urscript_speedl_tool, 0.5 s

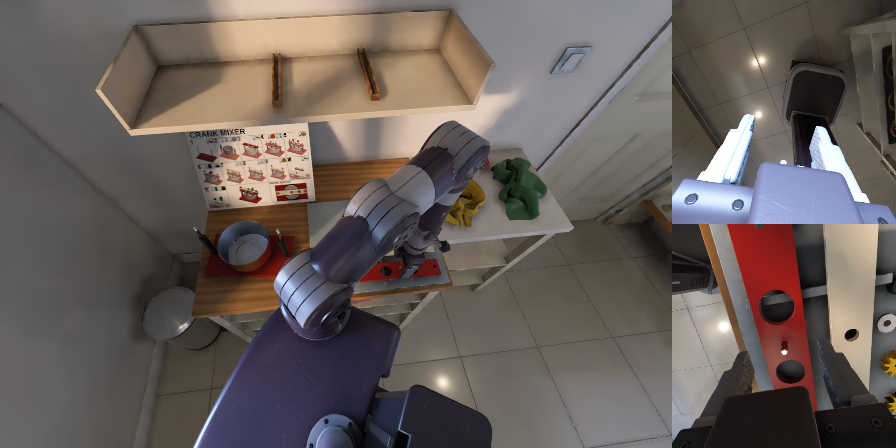R 212 823 362, -7 100 -3, -12 2 99, 68. L -393 602 -171, 0 100 0, 40 0 92, 60. Base. Head -67 58. Camera 895, 0 85 53, 100 0 0

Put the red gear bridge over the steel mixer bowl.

speedl(in_tool([-0.005, 0.000, 0.069, -0.04, -0.02, 0.00]), a=5) # right
rq_move(70) # right
speedl(in_tool([0.000, 0.000, 0.000, 0.00, 0.00, 0.00]), a=5) # left
rq_move(92) # left
set_base([0.000, 0.000, 0.000])
set_head([0.00, 0.00])
